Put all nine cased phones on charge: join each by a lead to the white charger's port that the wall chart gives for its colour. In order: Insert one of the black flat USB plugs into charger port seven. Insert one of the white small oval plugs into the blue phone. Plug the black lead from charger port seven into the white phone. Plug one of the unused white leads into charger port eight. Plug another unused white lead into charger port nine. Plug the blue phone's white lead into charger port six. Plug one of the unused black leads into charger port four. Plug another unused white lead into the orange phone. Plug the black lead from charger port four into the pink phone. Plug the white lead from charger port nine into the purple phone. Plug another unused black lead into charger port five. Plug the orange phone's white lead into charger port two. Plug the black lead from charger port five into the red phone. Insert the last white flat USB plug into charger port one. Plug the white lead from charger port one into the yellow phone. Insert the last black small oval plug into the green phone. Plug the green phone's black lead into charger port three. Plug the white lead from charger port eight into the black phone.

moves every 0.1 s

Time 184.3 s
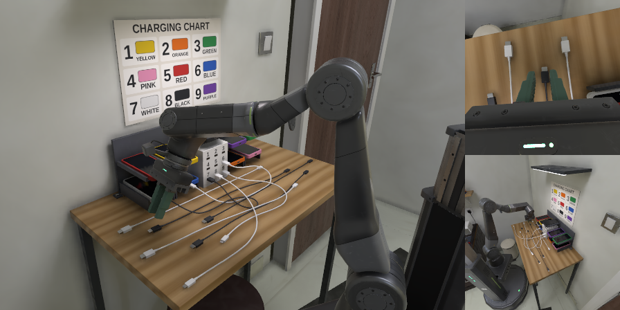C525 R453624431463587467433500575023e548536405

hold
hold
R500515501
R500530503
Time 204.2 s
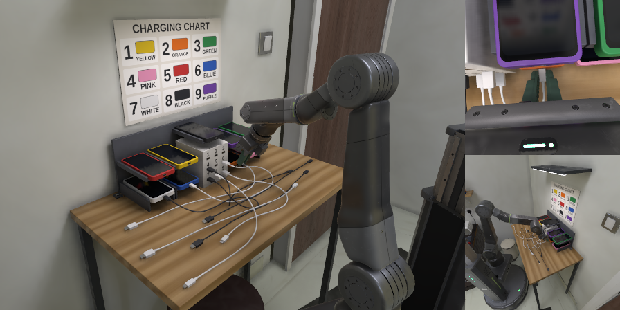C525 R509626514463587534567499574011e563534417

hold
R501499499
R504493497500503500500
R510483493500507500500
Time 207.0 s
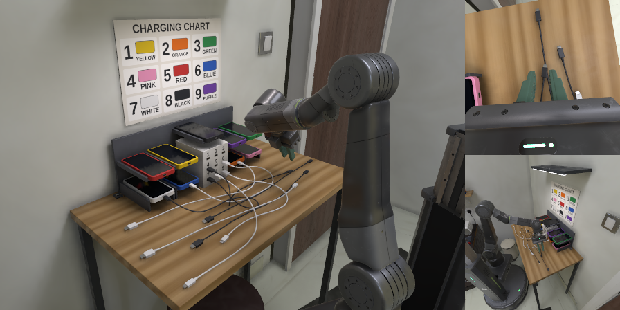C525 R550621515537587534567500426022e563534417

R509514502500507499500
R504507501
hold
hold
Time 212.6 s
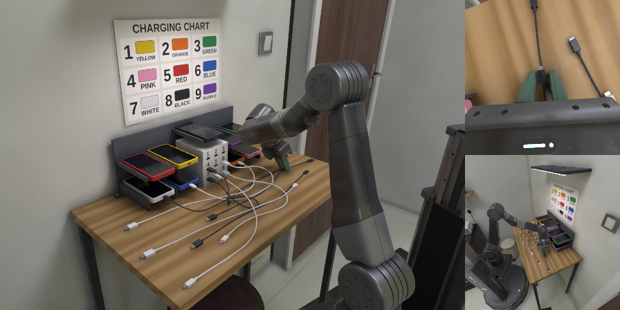C525 R549634521542586527553500415019e555540431

hold
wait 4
R508499504
R515498508
R517499510
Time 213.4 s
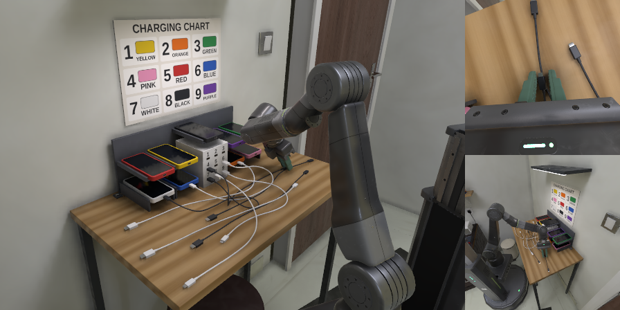C525 R552634523542586527553500415019e556541432

R516501508500500500493
R514501501
R512499493
R512499489
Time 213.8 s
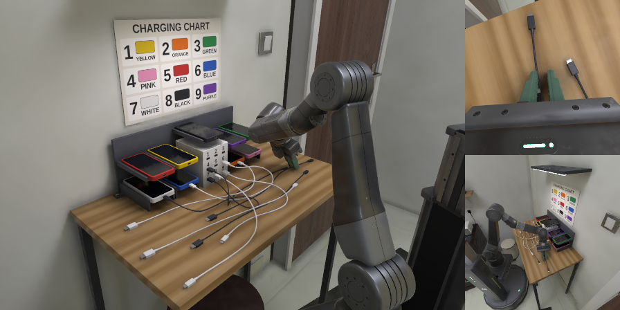C525 R558634524542587527553500415012e558540432

R512499488
R508498492
R501495496500500500505
R490485499
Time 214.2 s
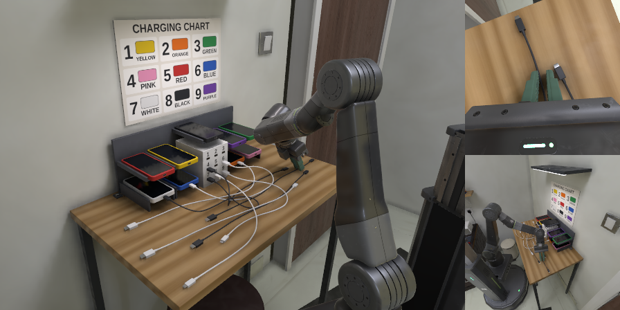C525 R561633521542587527554500416012e560538429

R480475500500499500509
R470477500500498500500
R467484499500497500500
R478492499
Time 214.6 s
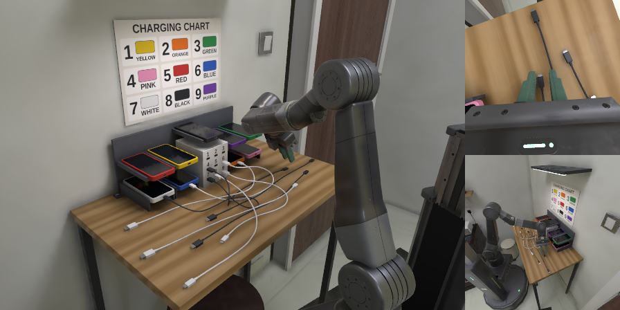C525 R550624522542586528556500417021e558538427

hold
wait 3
R500499499
hold
hold
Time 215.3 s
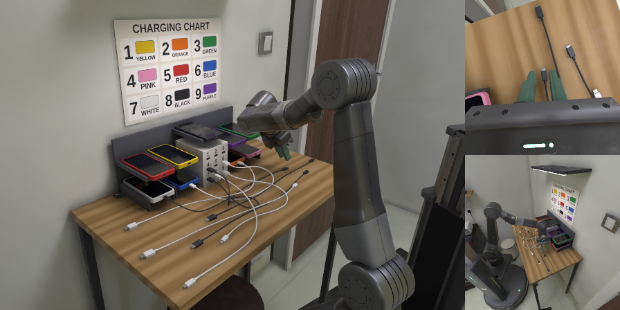C525 R548624521541587528556500417021e557538427

R500499499
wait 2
R501515498500497500500
R502530498500494500500
R502527499500495500500
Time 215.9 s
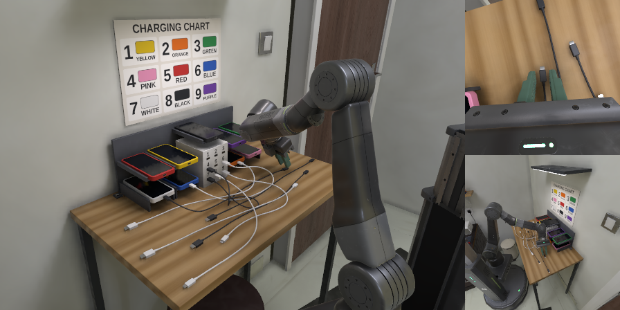C525 R548632521540587530560500420021e557539428

R501515499
hold
R500501499
R500500499500500500479
hold
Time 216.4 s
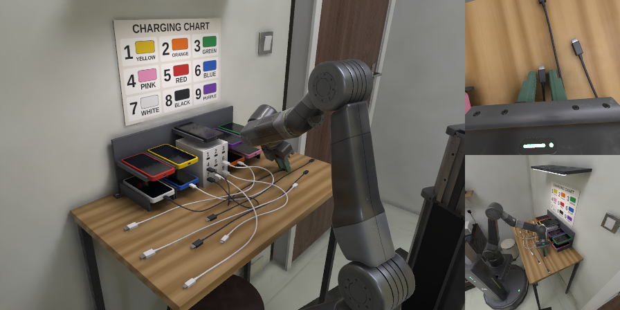C525 R549634521540587531561500421021e556539429

hold
hold
R500500499
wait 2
R500491499500494500500
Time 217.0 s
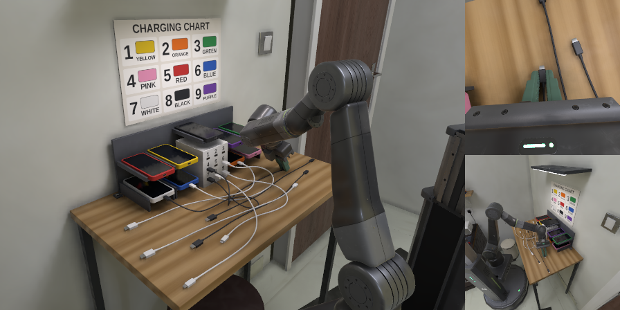C525 R548634521540586531561500421011e556539429

R500483499500488500500
R500483499500484500500
R499488499500482500500
R498490500500482500500
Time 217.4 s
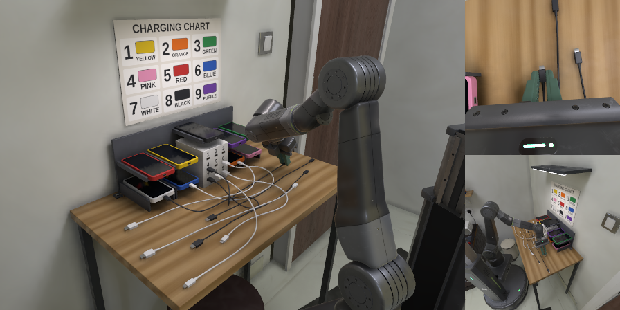C525 R548629521533587537575500434011e560536423

R498490500501482500500
R498490500501482500500
R498490500500481500500
R497490500500481500500
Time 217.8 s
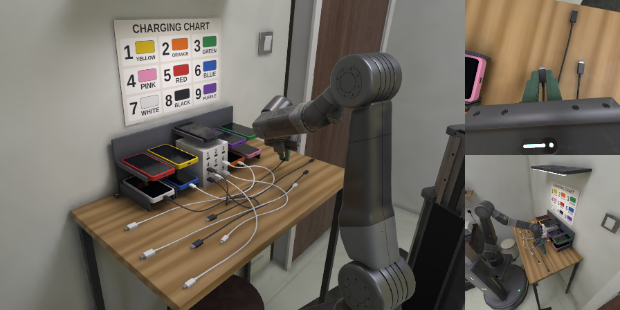C525 R547625521522586546590500457011e565534417

R497491500500482500500
R496491499500482500500
R495491500500482500500
R495490500500482500500
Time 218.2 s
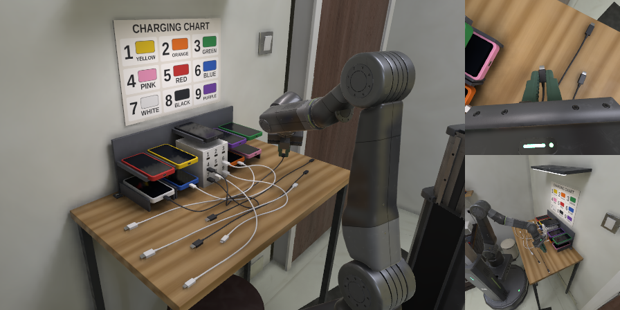C525 R546621522509586550599499484011e568533413

R495491500500481501500
R494492500500481500500
R494492501500482500500
R493492500500482500500
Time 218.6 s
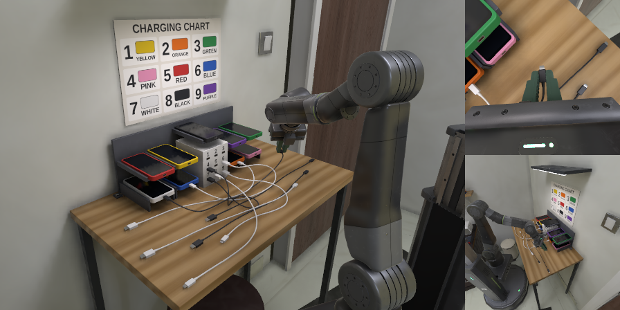C525 R543617522492586550599500515011e570532411

R492492500500481500500
R492494500500481500500
R491497499500481500500
R491500498500481500500
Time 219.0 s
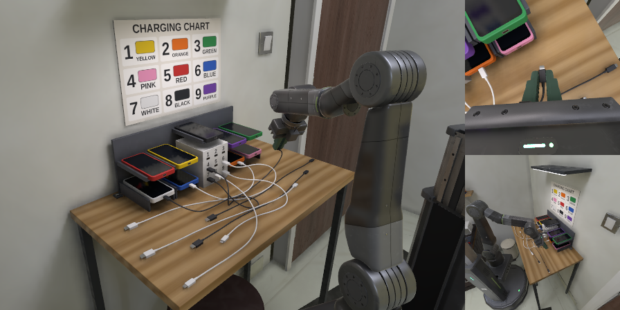C525 R539615523479586546590500543011e571532411

R492503498500482500500
R492505499500482500500
R492507499500482500500
R490512503500484500500
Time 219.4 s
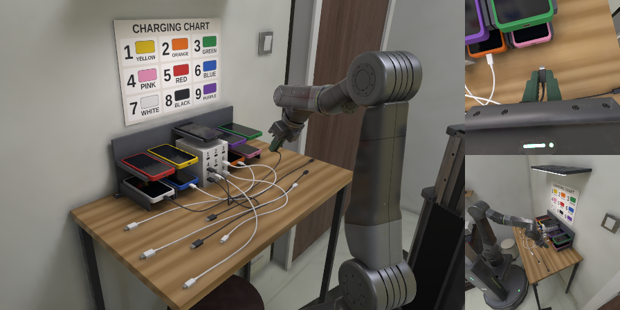C525 R536617522467586538575500566011e571533414

R486517508500488500500
R482519513500494500500
R481516515
R487509509
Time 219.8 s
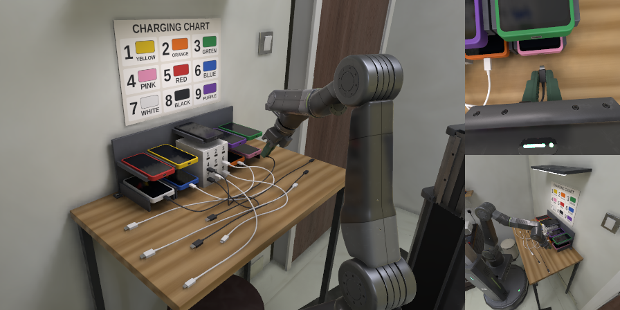C525 R530624527463587534568500574011e567536424

R495502503500500500500
R500499499
hold
hold
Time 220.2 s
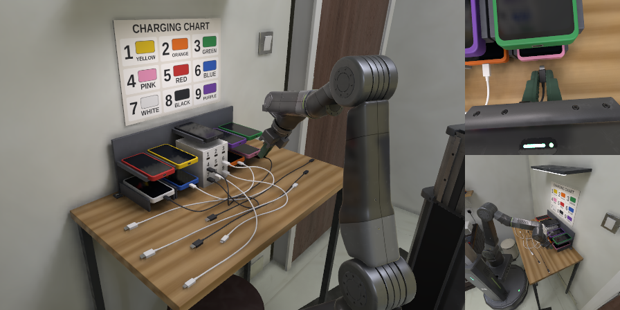C525 R528626529463587534568500574011e566536425

hold
R497500502
R494500505
R493500505
R494499504
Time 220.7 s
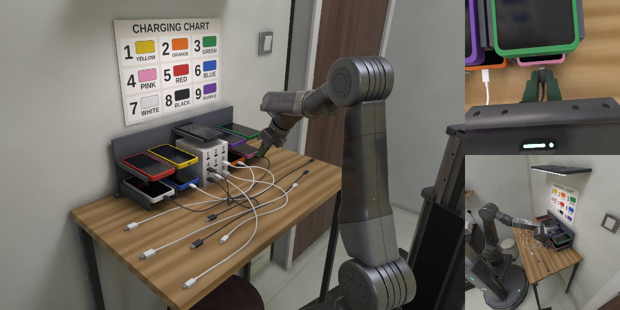C525 R526626530463587534568500574011e565537427

R494499504
R494499504
R492499506
R491499508
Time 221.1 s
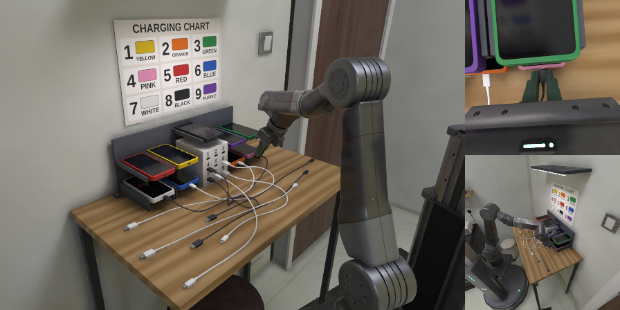C525 R524626532464587533568500574011e564538429

R492499506
R493499505
R497499502
R501499498
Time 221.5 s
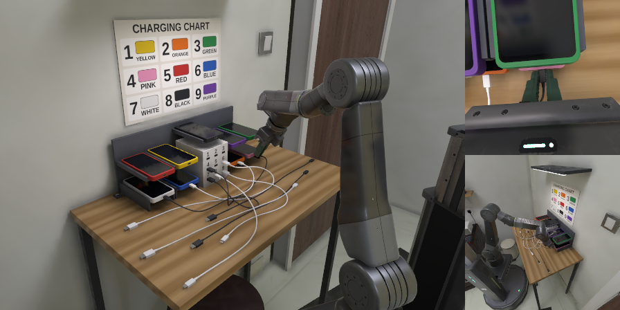C525 R524626532464588532568500574011e564538429

R501499497
hold
hold
hold
R501499499500500500510
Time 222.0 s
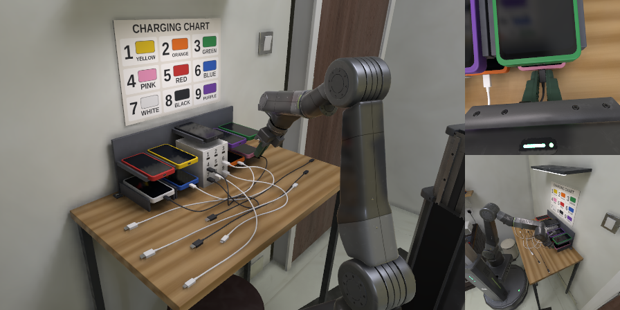C525 R524626532463587534568500574011e564538428

R501499499500500500508
hold
hold
R500497496500499500500
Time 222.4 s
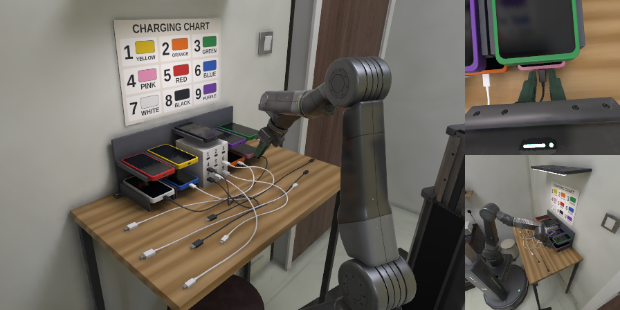C525 R525626532463587534568500574019e564537428

R502486485500495500500
R503475472500490500500
R499476463501486500500
R493485461500483500500
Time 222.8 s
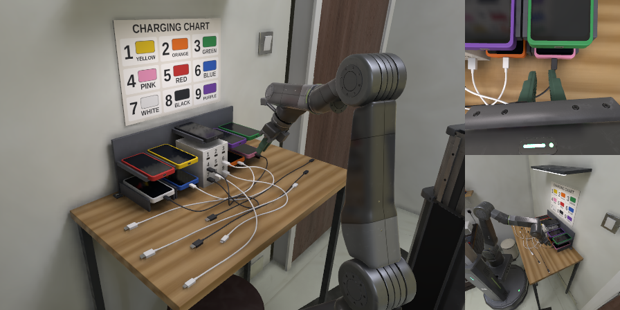C525 R525618521459586529557500582019e568534419

R489491460500481500500
R487494459500480500500
R486496459499480500500
R486499460499481500500
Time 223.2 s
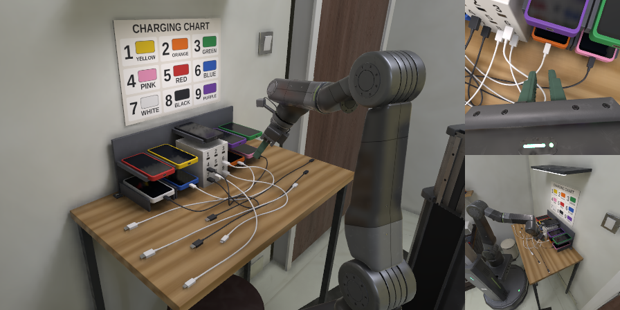C525 R520615504452586516531500595019e571532410

R485500459500481500500
R486499459500481500500
R487500459499481499500
R487500459499481500500
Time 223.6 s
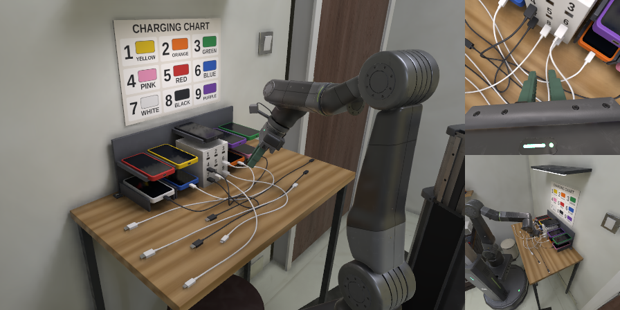C525 R514615487450587502503500600019e573531403

R487500458500481500500
R488499459500481500500
R488500459500481500500
R489500459500481500503
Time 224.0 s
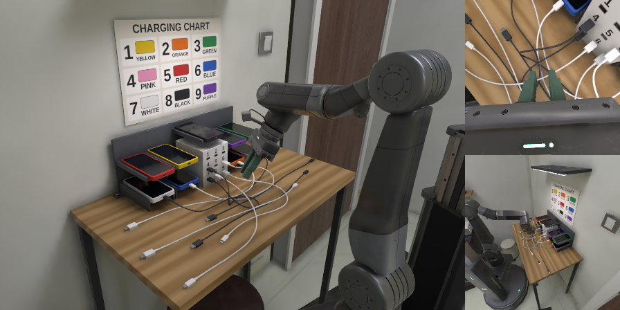C525 R509615469452587488475499597019e575530398

R490500458499481500500
R490501458499481500500
R490501458499480500500
R491501458500480500500
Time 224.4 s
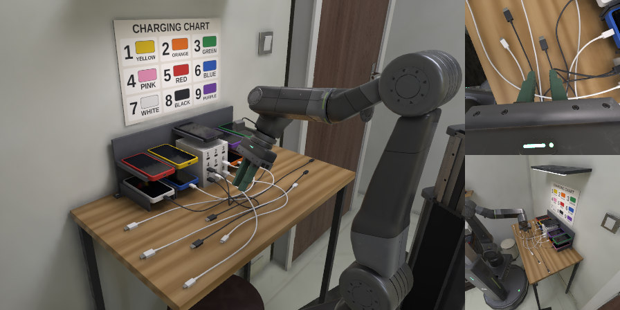C525 R504616450458587474448500585022e578530394

R491502459500481500500
R491504459499481500500
R490507460499481500500
R490510462500482500500
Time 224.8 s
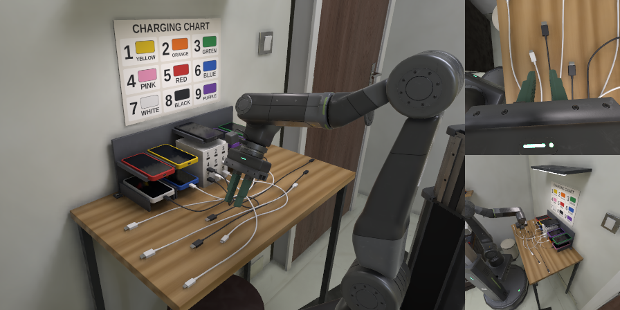C525 R500618433467587463425500566022e579530392

R492514468500486500500
R493517475499491500500
R495511487
R499504495
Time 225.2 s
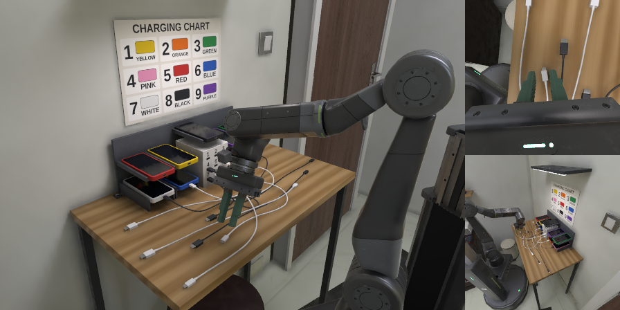C525 R497624422474587458416501554022e577530393

R500500499500500501500
hold
hold
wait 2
R501500500
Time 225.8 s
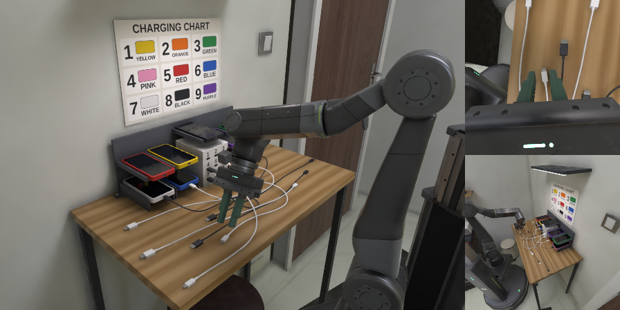C525 R497624422473587458416500554022e577530393

hold
R500500500
hold
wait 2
R500515500500497500500
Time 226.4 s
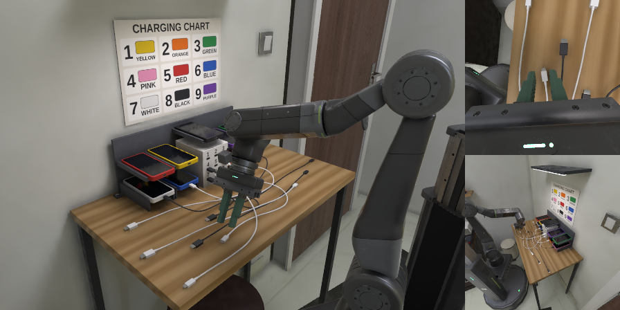C525 R497624422473587458416500554022e577530393

R499529501500494500500
R499526501500495500500
R500515500
R501506500
